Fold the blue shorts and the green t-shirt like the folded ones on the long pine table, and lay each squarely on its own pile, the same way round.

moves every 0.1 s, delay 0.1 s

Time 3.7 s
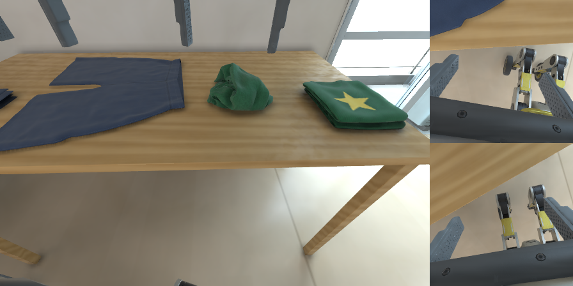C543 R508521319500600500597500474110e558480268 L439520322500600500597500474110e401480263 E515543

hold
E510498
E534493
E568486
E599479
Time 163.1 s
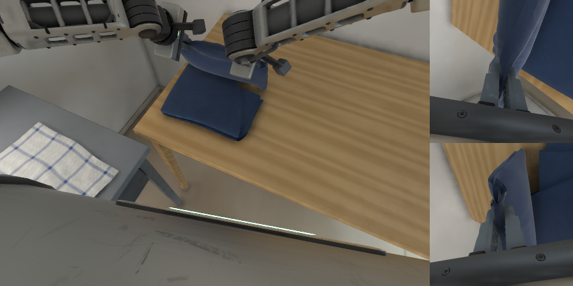C562 R529586359525571566475571434011e571509297 L484586376525571566475571434008e408536305 E510562

hold
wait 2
R497504492501500500500 L496504492
R494509484 L493509484501500499500
R492511480 L491511481
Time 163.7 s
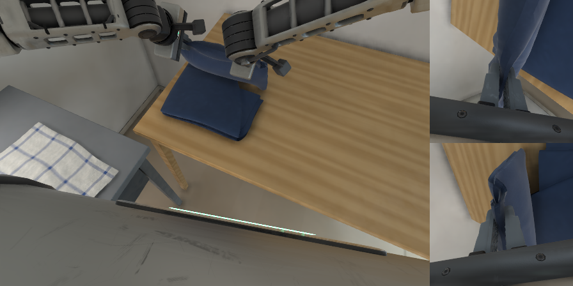C562 R529587358525571566475571434011e570509296 L483587375525571566475571434008e407537304 E510562

R492510481501500499500 L492511481
R492511482e490503502 L492511482501500500500
R492512482501500500500 L492512482
R492512483502500500500 L492513483502500500500
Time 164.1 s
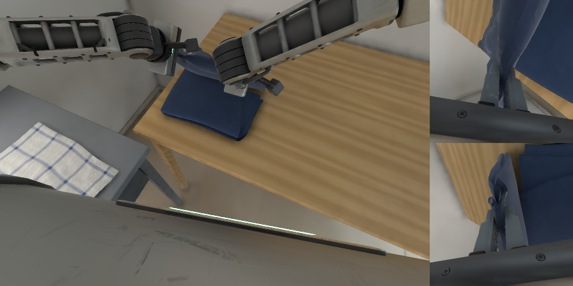C562 R525592350525570567475572435011e568511297 L480591367525570567475572435008e402539300 E510562

R493514483502500499500 L492514484502500499500
R493515484502500499500 L493514484502500499500
R493515485503500499500 L493515484503500499500
R493515485503500499500 L493515485503500499500
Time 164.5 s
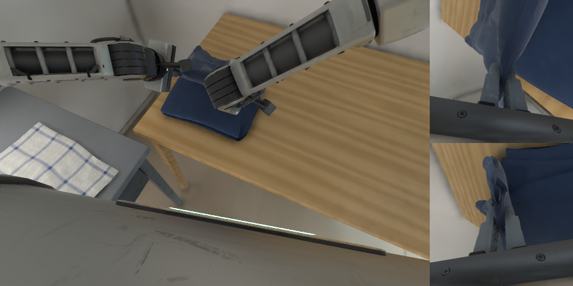C562 R522598343526568569476573437011e564515298 L477597360526568569476574437008e398542295 E510562

R493516485503500499500 L493516486503500499500
R494516486502500499500 L493516486503500499500
R494517487503500499500e489520501 L494517486503500499500
R494517487503500498500e493525500 L494517487503500499500e498506494
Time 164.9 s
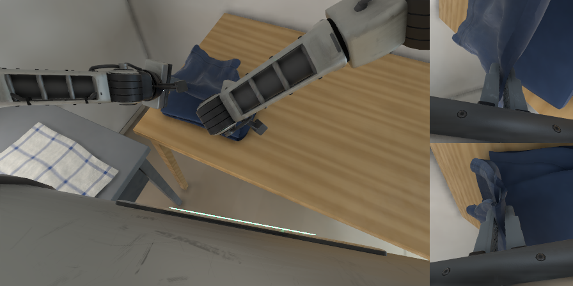C562 R519604337527565571477576440011e559521299 L474604354527564572477577440008e395546291 E510562

R494518487503500498500e492525500 L494517488503500499500e496507492
R495517488504500499500e491521499 L494517488504500498500
R495516489504500499500e492521498 L495517488503500499500
R497510493e496516498 L497510493502500499500
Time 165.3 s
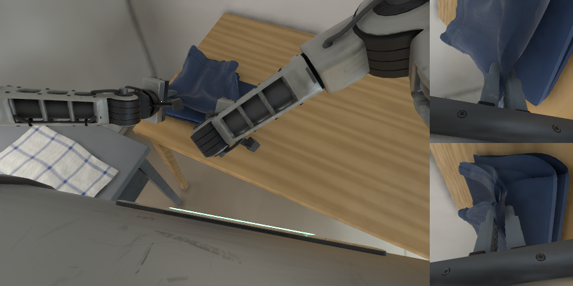C562 R517611331528560575479580443011e555530299 L471611349528560575479580444008e393549287 E510562

hold
hold
R500500500
hold
hold
